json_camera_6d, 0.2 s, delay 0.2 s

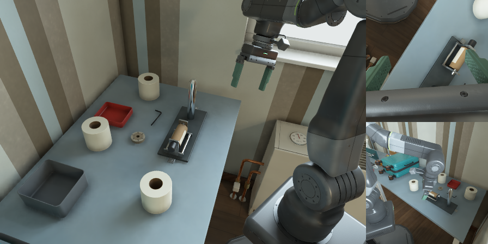R 212 -119 864, -23 91 34, -86 -3 -50, 110. Camera 1530, 4 -74 -67
{"arm": {"position": [0.212, -0.119, 0.864], "rotation": [0.446, 0.413, -0.794, -0.864, -0.033, -0.503], "gripper": 0.110}}

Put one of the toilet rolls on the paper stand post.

{"arm": {"position": [0.137, -0.096, 0.793], "rotation": [0.338, 0.275, -0.900, -0.857, -0.306, -0.415], "gripper": 0.110}}
